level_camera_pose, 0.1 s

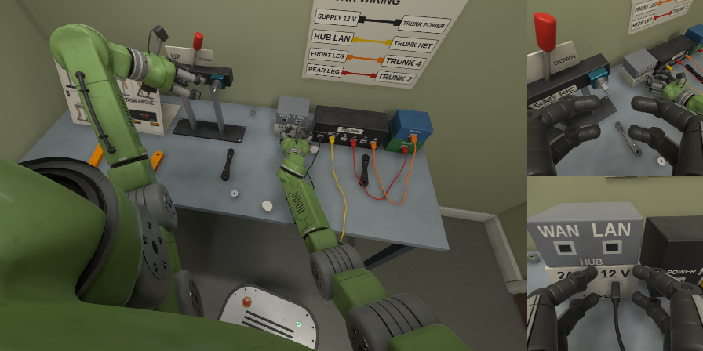R 130 666 616, 18 33 93, 98 -1 -19, 40, tips 18 -28 146, 18 28 147, -18 28 147, -18 -28 146. L -185 385 544, 53 64 56, 73 0 -68, 32, tips 18 24 130, 18 -24 131, -18 -24 131, -18 23 131. Base. Camera 1490, 0 84 54, 100 0 0
R533667404518533593598499481040t500500500i500500500m500500500r500500500 L454596386553564556573500432032t500500500i500500500m500500500r500500500 B500500500

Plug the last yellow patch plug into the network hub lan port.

R532663401i500500499r500500501
